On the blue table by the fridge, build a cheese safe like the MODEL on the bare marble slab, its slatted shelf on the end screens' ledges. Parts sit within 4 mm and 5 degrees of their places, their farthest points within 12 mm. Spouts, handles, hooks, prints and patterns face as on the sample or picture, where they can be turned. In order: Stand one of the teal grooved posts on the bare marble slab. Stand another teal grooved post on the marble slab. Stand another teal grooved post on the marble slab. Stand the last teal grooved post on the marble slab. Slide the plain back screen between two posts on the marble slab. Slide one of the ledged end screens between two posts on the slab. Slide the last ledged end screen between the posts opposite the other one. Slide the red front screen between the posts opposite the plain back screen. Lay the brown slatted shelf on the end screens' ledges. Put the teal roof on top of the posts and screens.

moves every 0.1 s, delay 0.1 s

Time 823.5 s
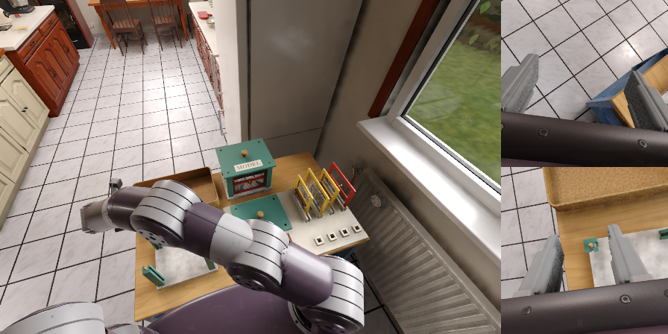C549 R401666342483584552595500530050e467581294 L380663245440574531546499589094e421551230

hold
hold
hold
hold
R511499503
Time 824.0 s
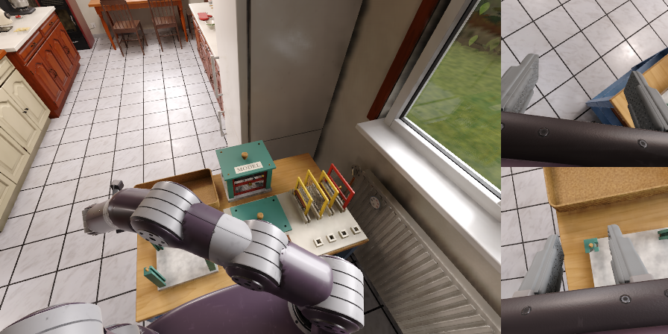C549 R401667342483584552595500530050e466582294 L381664245440574531546499589094e420553229

R522499507
R535498512
R546499516499500499497
R552499518
R553499519499501499500
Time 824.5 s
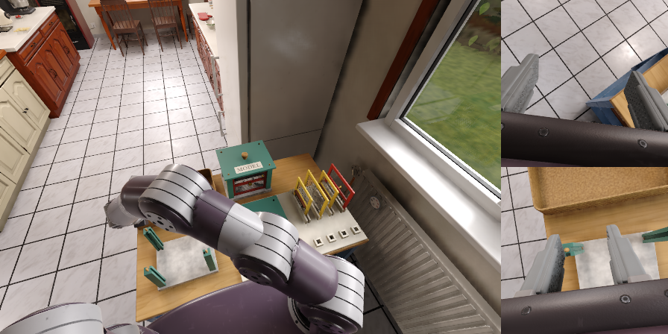C549 R415667347483584551595501530047e473573298 L381664246440574531546499589094e420553229

R553500519
R553500519
R553500518
R554499518499500499497
R554499519
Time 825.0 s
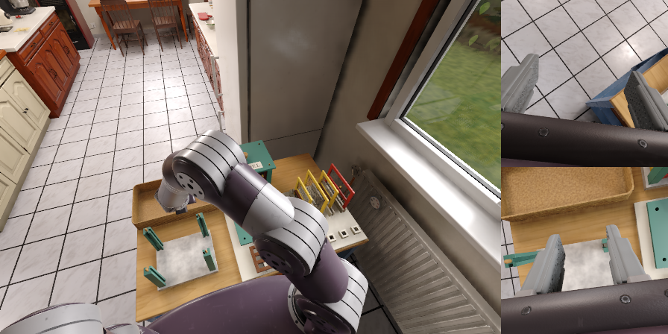C549 R443667358484584551595500530047e486563305 L380664245440574531546499589094e420553229

R553500519
R553500519499501499500
R553500519
R553500519
R553500519
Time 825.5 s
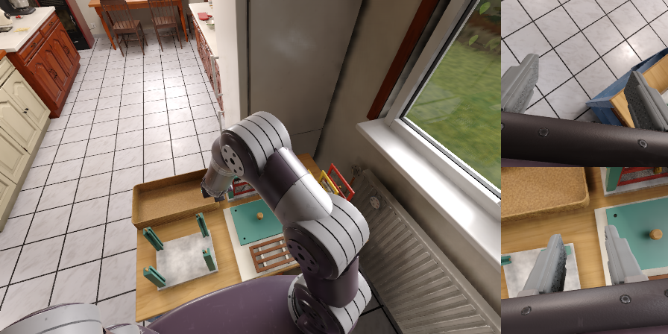C549 R471667368484586549595500530044e504559311 L380664245440574531546499589094e420553229

R553499519500500499497
R552499519
R552500519500501500500
R552500519499501500500
R552500519
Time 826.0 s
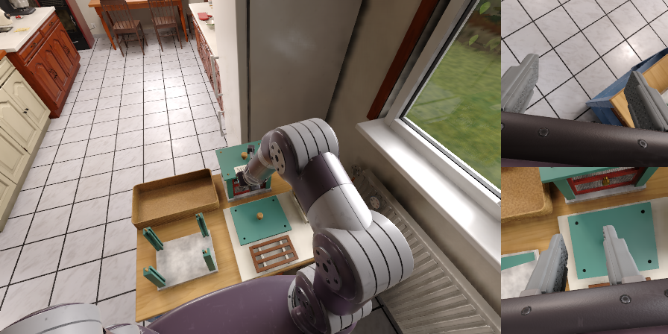C549 R499667378485586549595500530041e522563311 L380664245440574531546499589094e419553229

R552500520
R552499520500500499497
R552499520
R552500521
R551500520500501499500
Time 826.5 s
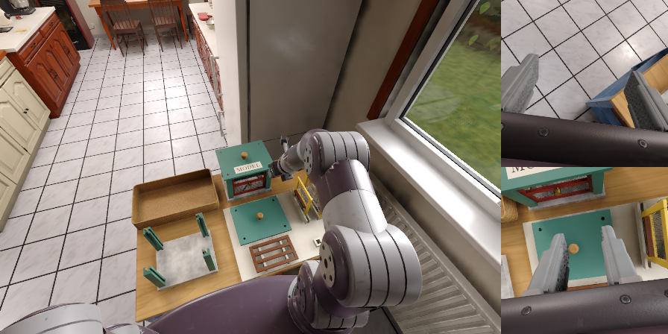C549 R525667388485587547595500530038e536568313 L380664245440574531546499589094e419553229

R552499520
R551500520 L500499499
R551504520500500499497
R550509520
R545520518
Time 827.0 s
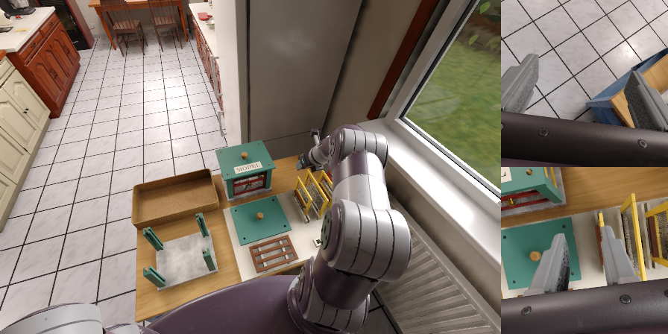C549 R556669399486587546596500530035e550574321 L380664245440574532546499589094e419553229

R538531516
R527540512
R516544507
R507536504
R502524502
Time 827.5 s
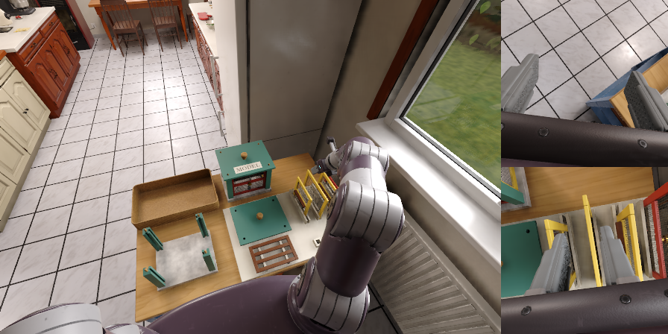C549 R574687405486588546595500530035e561592329 L380664245440574531546499589094e419553229

R500511501e497519495 Le499500500
Re496511495
hold
hold
R497506504
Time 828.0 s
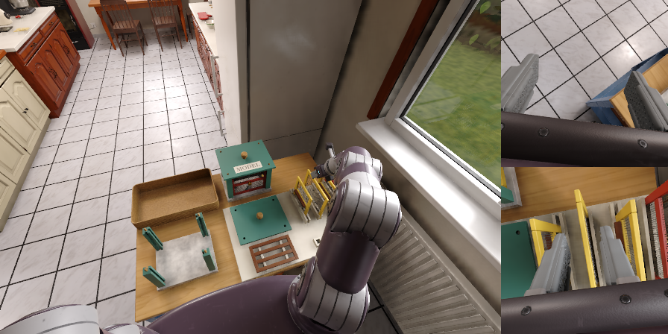C549 R575693406487587547596499529035e561599329 L380663245440574531546499589094e419552229

R494512509
R493520512
R494525514
R496524513
R497520510501500499500
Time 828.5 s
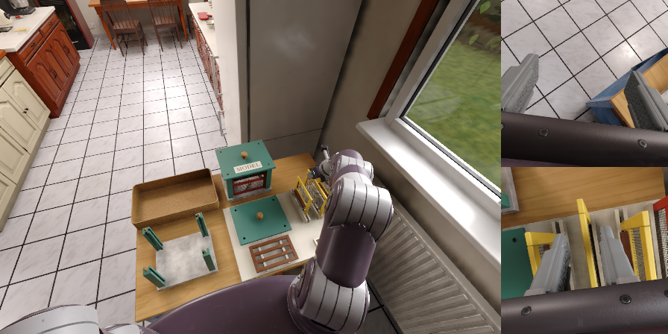C549 R573701411486588546596499529035e561608334 L380663245440574531546499589094e419552229

R497515508
R498511505
R499505502
R499501500500500500500
hold
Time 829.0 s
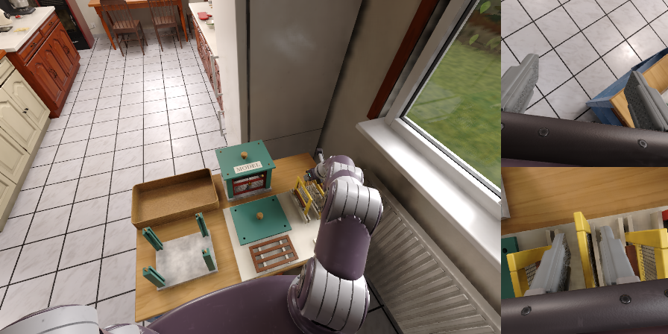C549 R571709415487587547595498530035e560616337 L380663245440574531546499589094e419552228

R500499499500500500465
hold
hold
hold
hold
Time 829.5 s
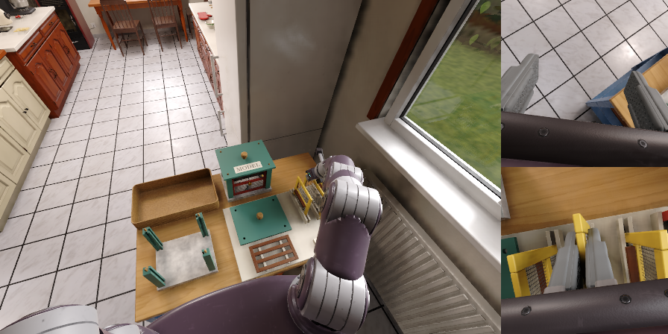C549 R571709415487588547595498530010e560616337 L380663245440574531546499589094e419552229

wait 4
R500498499
hold
hold
hold
R500490499
R500479499e499484496
R500468499e499478496
R500460499 Le502500501
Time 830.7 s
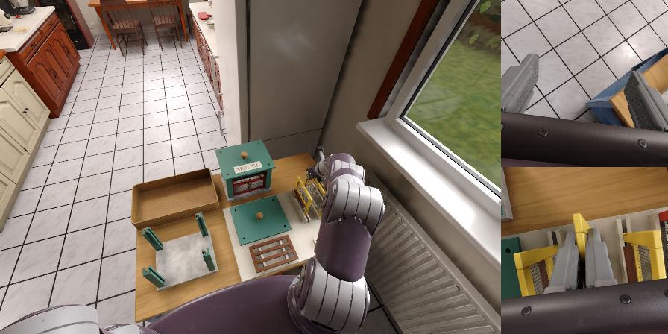C549 R571706415487587547596498530010e560613336 L380663245440574531546500589094e419552228

R500453499
R500449499
R500447500
R499446499
R496446498500499500500
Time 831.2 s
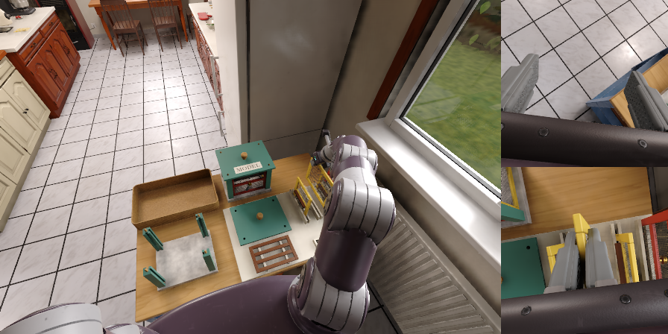C549 R572683415487587547596498529010e559594333 L380664245440574531546500589094e419553229

R491447496500497500500
R483449492499495500500
R475454489499493500500
R465463486499490501500
R457472482499488501500
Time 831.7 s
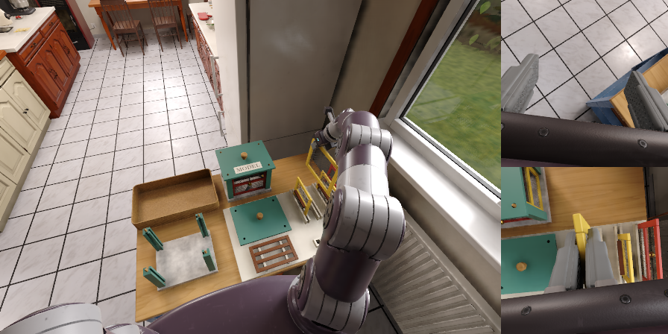C549 R565653412484587546593498536010e554575326 L380664245440574531546500589094e419553229

R452483479499487500500
R450491478499486500500e481488484
R449497478500485501500e482494485 Le501500501
R449501477500485501500
R449502477499486501500
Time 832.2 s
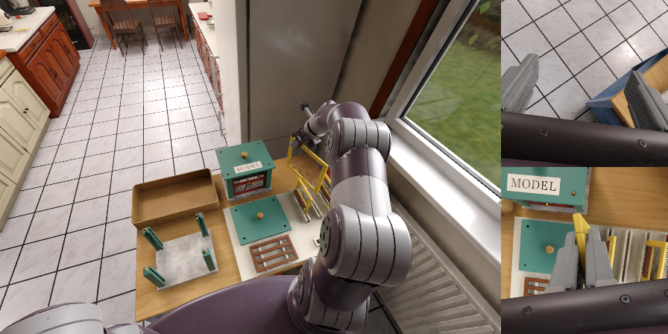C549 R539644402474587541582498557010e544565317 L380664245440574531546499589094e420552229

R448501477499486501500
R449502477499485500500
R449502477499485500500
R449502477499485501500
R449502477500486501500
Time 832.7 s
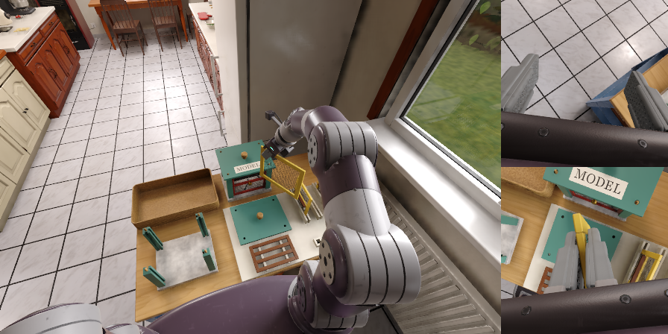C549 R515645391466588533567498574010e535562311 L380663245440574531546499589094e420552229

R449501477500486501500
R450501477499485501500
R450502477499485501500
R450502477500486501500
R450502477500486500500
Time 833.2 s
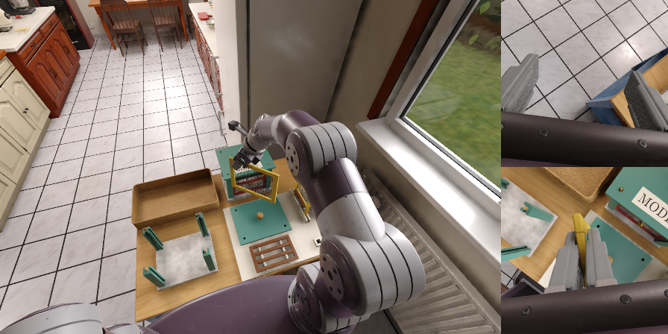C549 R484647378457588521542499591010e526562309 L380664245440574531546499589094e420552229

R450501477500485500500
R450501477500485501500
R450501477500486501500
R451502477499486501500
R451502477499485501500
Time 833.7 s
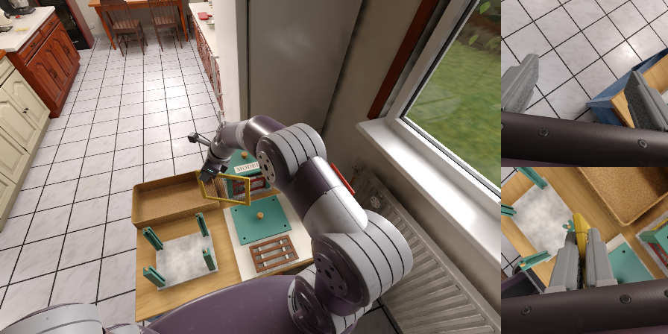C549 R457648366453588509517499598010e514563309 L380664245440574531546499589094e420552229

R451502477500486501500
R451502477500486501500
R451501477500486501500
R452501477500486501500
R454501478500486501500
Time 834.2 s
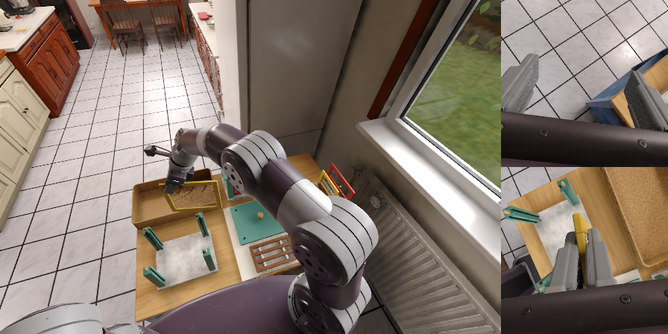C549 R430649354453588496491499600010e500569311 L380664245440574531546499589094e420552229

R458501480500487501500
R469501485500491501500
R480501490500494501500e486506501
R491500494e492501501
R498499497e498499500
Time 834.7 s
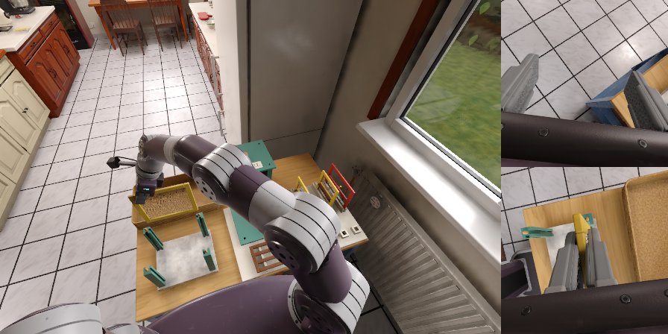C549 R411650345454588487473500596010e488577312 L380664245440574531546499589094e420552229

R501499499e500500500
Re500500500
hold
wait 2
R502499500
hold
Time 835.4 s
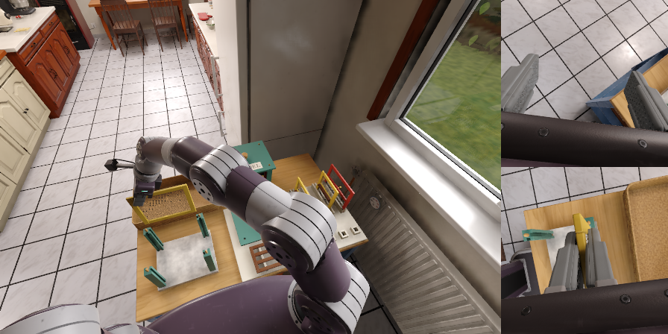C549 R409652345454588487471499596010e487578312 L380665245440574531546499589094e419553228

hold
hold
R501505498
R500511498500499500500
R499516498
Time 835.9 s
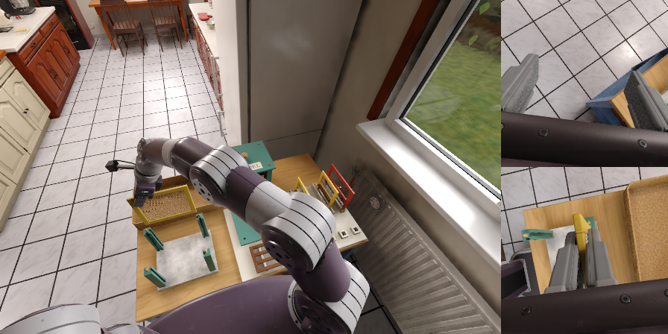C549 R409653344454588486471499596010e487578312 L380665245440574531546499589094e419553229

R500519498501499500500
R501517499
R502513499
R502506500
hold
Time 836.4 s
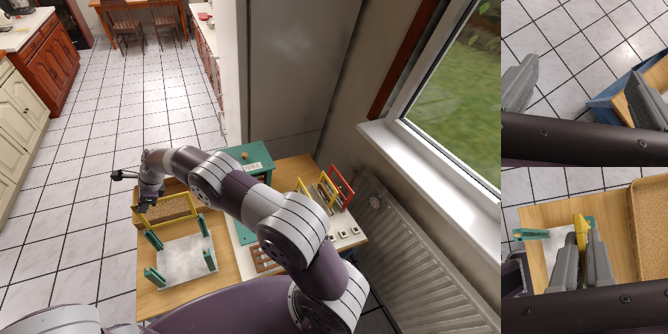C549 R409662344454588486469499595010e485583313 L380665245440574531546499589094e419553228

hold
hold
R501500500
R500502500499500500500
R500503500
R501504500
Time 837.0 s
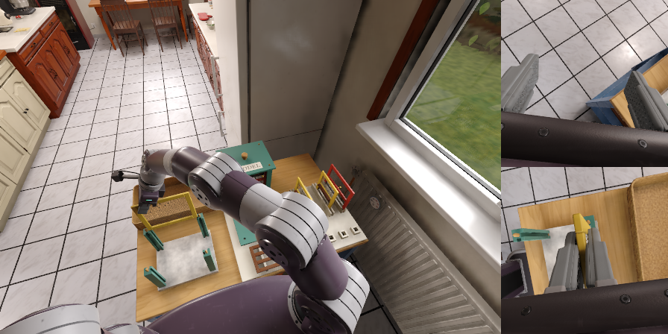C549 R408663344454588486470500595010e485584313 L380665245440574531546499589094e419553229

R502505500
R502505499
hold
R501500499
hold
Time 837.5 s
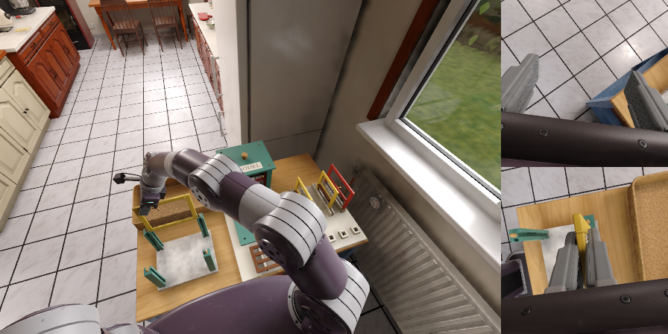C549 R408666344454588486470500595010e484586314 L380665245440574531546499589094e419553229

hold
R502507500
R502517500
R501525499
R501531499
R502534499
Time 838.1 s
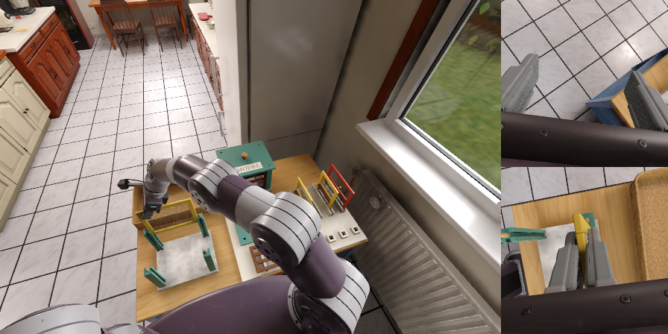C549 R408675344454588486469500595010e483590315 L380665245440574531546499589094e419553229

R502534500
R502533500
R502533500
R501533499500501501500
R501531499
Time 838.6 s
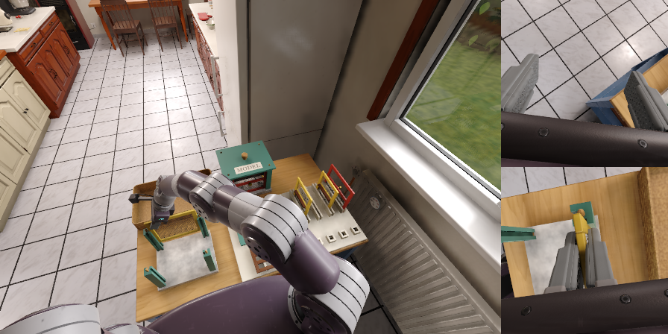C549 R408694344454588485469500595010e481604317 L380665245440574531546499589094e419553228

R502525499
R502519499
R501515500
R501512500
R502506499
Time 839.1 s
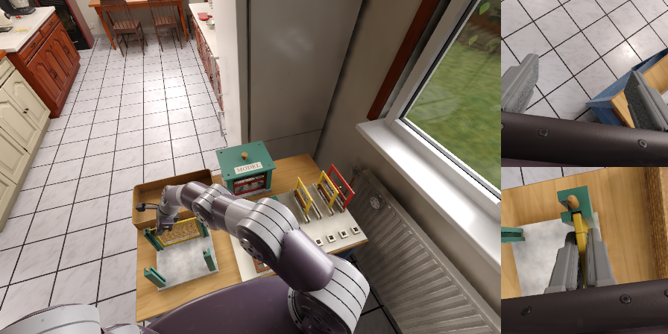C549 R408706344454587486470500595010e480615317 L380665245440574531546499589094e419553229

hold
hold
hold
R501502499500500499518
hold
R502502499
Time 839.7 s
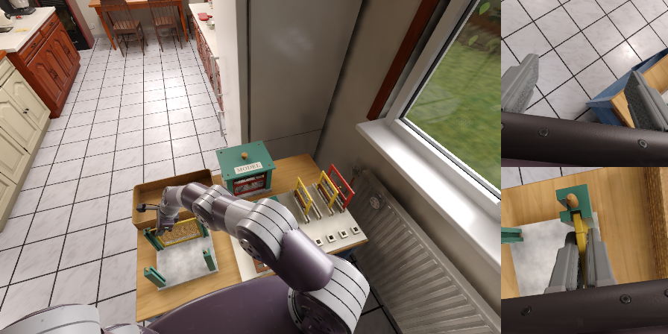C549 R408707344454588486470499595013e479616318 L380665245440574531546499589094e419553229

hold
R502497499
R503489500
R505478501
R508465502
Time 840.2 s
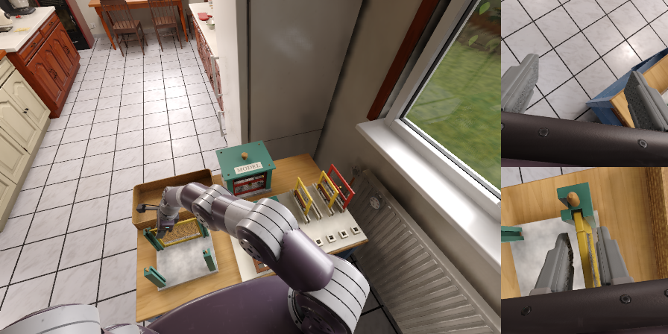C549 R409706344454588486470499595028e480615317 L380665245440574531546499589094e419553228

R513458503500501500500
R522466507500505499500
R532478512500508498500
R542490517500512496500
R550498520500515495500
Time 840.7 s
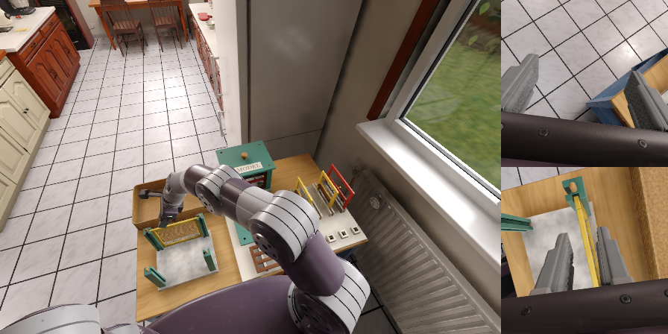C549 R418689348454588490477499597028e486596317 L380665245440574531546499589094e419553229

R553501521500516495500e525485503
R554501521500516495500
R554501521500516495500
R554501521500516495503
R554501521500516495500
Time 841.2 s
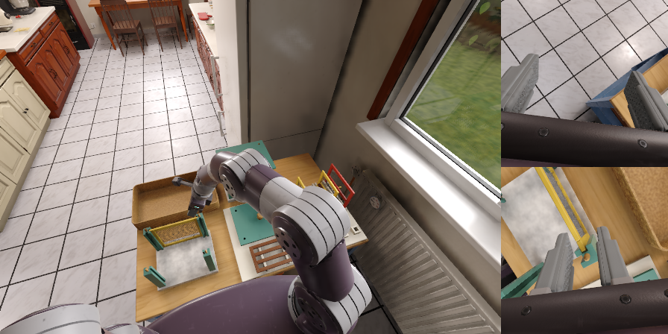C549 R446689359460592503506500600028e499587320 L380664245440574531546499589094e419553229

R554501521499516495500
R554501521499517495500
R554501521499517495500
R554501520499516495500
R554501520498516495500
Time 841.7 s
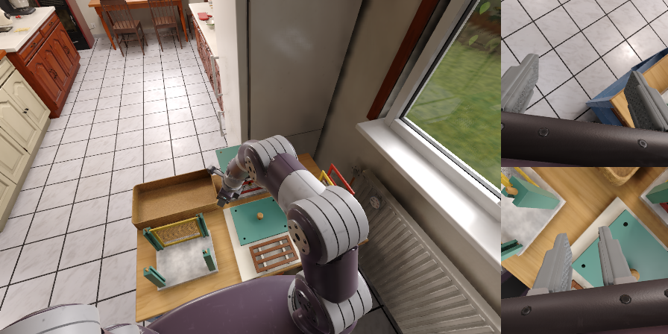C549 R474689371469594512536500593031e511581324 L380664245440574531546499589094e419553229

R554501520498517495500
R554501521498517495500
R554502520498516495500
R554502520498516495500e523503511
R554501520497517496500e524505511
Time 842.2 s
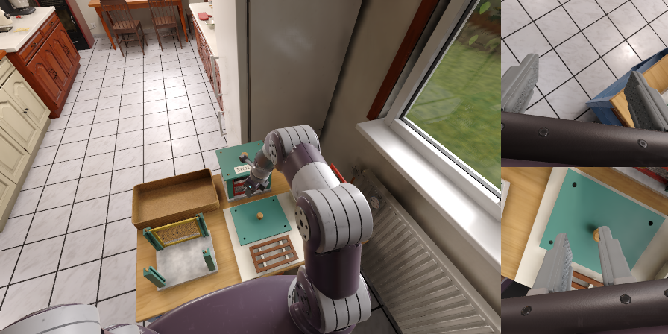C549 R503690382481597516562500578031e523580331 L380664245440574531546499589094e419553229

R554500519497517496500e524506512
R554500520497516496500e524508511
R554501520497516496503
R554501519497517496500
R553501519497517497500
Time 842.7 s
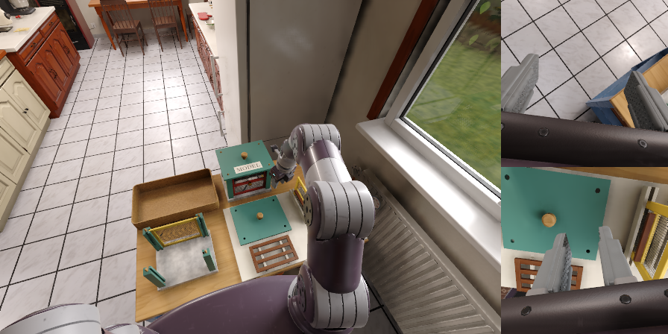C549 R532690393491599514583500556034e537584337 L380664245440574531546499589094e419552229

R550501518497515497500
R546500516497514497500
R535500512498511498500
R523500508499507499500
R511500503500504499500
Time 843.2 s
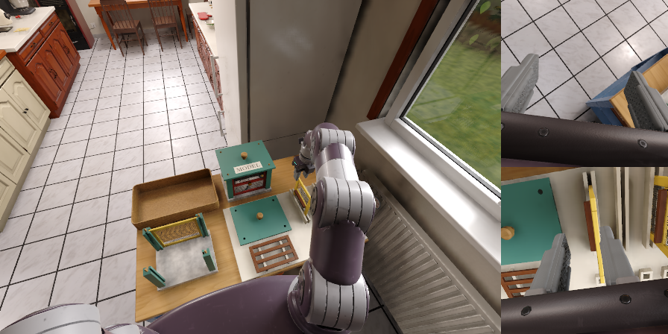C549 R556691402498600509595499532034e548592342 L380664245440574531546499589094e419552228

R503499500
hold
hold
hold
hold
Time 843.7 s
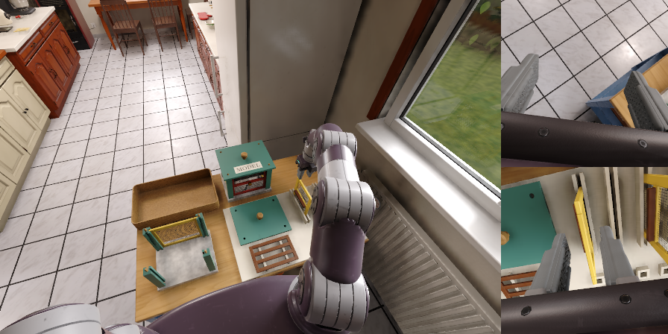C549 R559691403499600509596499529034e549593342 L380664245440574531546499589094e419552229

hold
R499499499
hold
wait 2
R499507499
R497516499501499501500
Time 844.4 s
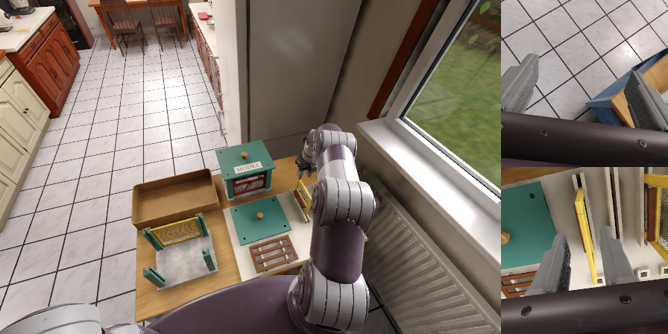C549 R559691403499600509596499529034e549593342 L380664245440574531546499589094e419552229

R497525500
R498530501
R499528502
R499524502
R499518501
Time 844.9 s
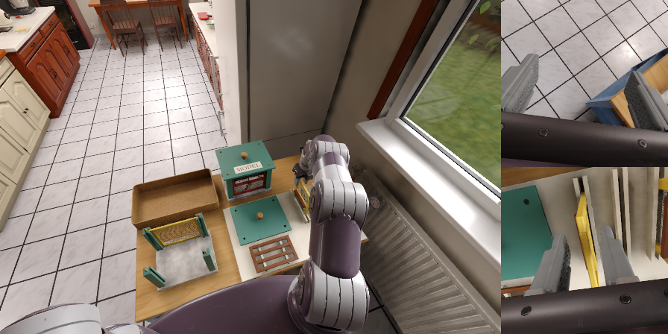C549 R558706403498600509596499529034e549604345 L380664245440574531546499589094e419552228

R500513500
R500507500
hold
hold
R500498499501499500466
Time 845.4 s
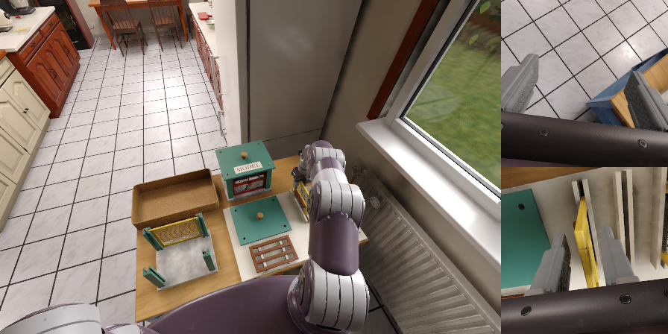C549 R558711404498600510596499529034e549610346 L380664245440574531546499589094e419552229

hold
R500499499500500500500
hold
hold
hold
R500490499
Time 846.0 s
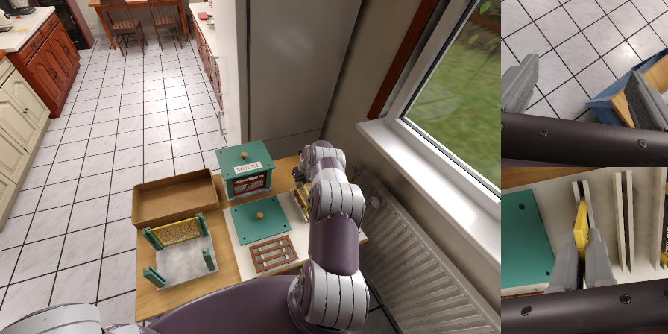C549 R558711404498599510595499530010e549610346 L380664245440574531546499589094e419552229

R500478499
R500466499
R499460498500499500500
R494459494500495500500
R488464490499490500500
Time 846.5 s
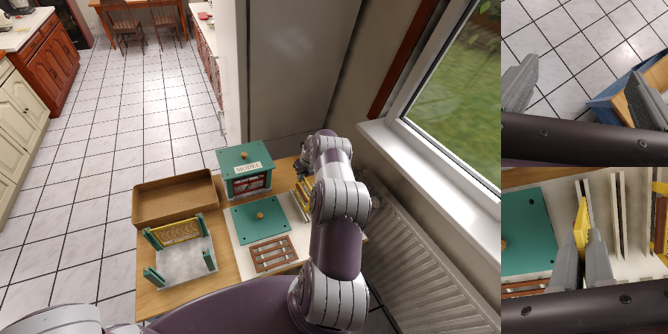C549 R557696404498599511595499532010e549598344 L380664245440574531546500589094e419552229

R483475487499485500500
R479484484499482500500
R477489483499481500500
R478490483499481500500
R478490483500481500500
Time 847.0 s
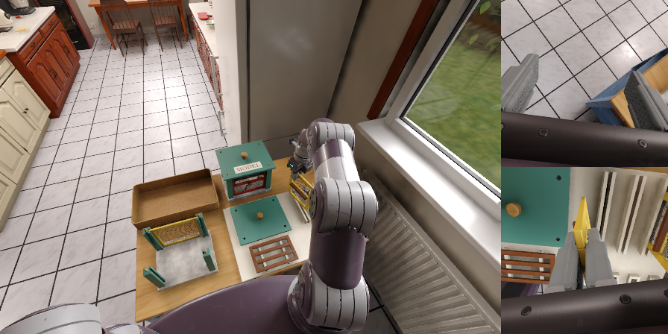C549 R547685396496600509581498559010e544584339 L380664245440574531546500589094e419552229

R478490482500481501500
R477489482499481501500
R478489483499481500500
R478490483499481500500
R478490483500481500500
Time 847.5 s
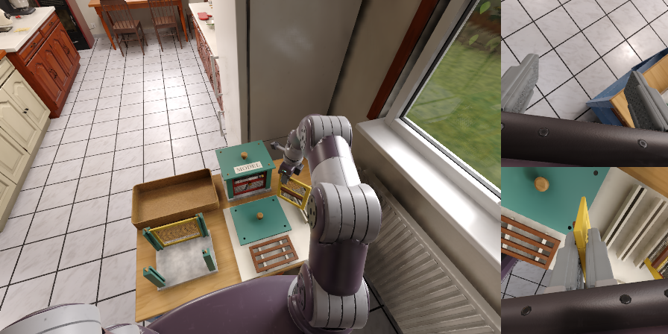C549 R534680387493600507555498584010e538576334 L380664245440574531546499589094e419552229

R478490483500481500500
R478490483499481500500
R479490483499482500500
R479490483499482500500
R479490483499481501500
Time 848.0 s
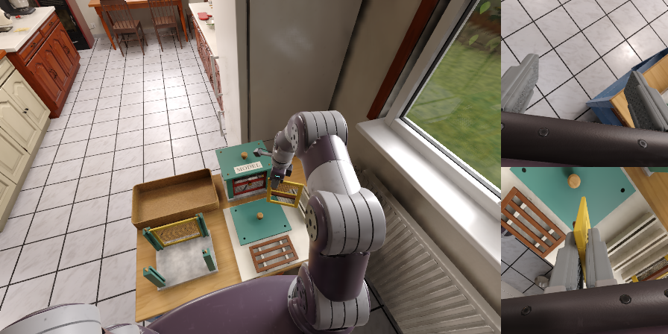C549 R523675379492600504525498597010e532569328 L380664245440574531546499589094e419552229

R479490483499481501500
R479490484500481500500
R479490484500481500500
R479490483499482500500
R478490483499482500500
